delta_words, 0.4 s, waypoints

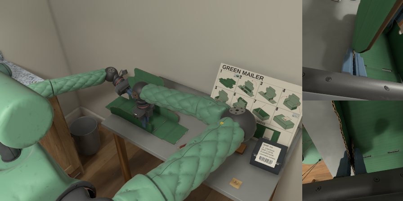R -99 963 1009, 0 100 -1, 64 1 77, 9. L -154 960 1229, 71 42 -57, -63 1 -78, 3. Base. Camera 1007, -5 63 78, 100 7 0

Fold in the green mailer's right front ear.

R right 11 down 1 away 1 tipaway 1 open 36 L right 1 down 2 near 2 tipaway 0 close 2 B500500500
